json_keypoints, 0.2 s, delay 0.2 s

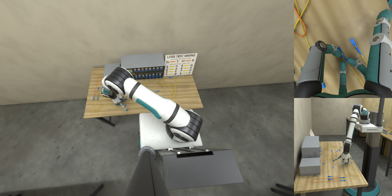R 406 402 12, 4 -30 -95, -12 94 -31, 24, tips 0 -20 132, 109 -35 133, 12 16 133, -12 16 133, -111 -36 131. Base. Camera 2 186 950, 41 -3 -91, -8 -100 0
{"arm": {"points": [400.8, 438.3, 125.8, 408.4, 381.2, 18.3, 403.1, 422.3, 4.9], "thumb": [0.0, -19.8, 132.4], "index": [108.5, -34.9, 133.2], "middle": [11.6, 15.8, 132.8], "ring": [-11.7, 16.0, 132.7], "little": [-111.2, -35.7, 130.9]}, "base": [0.0, 0.0, 0.000]}

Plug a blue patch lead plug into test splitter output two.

{"arm": {"points": [400.5, 438.7, 118.7, 408.3, 382.5, 10.9, 403.2, 422.2, -2.0], "thumb": [0.0, -18.4, 132.5], "index": [112.4, -36.9, 129.3], "middle": [10.6, 14.6, 132.5], "ring": [-10.8, 14.8, 132.5], "little": [-113.7, -36.7, 128.1]}, "base": [0.2, 0.0, 0.000]}
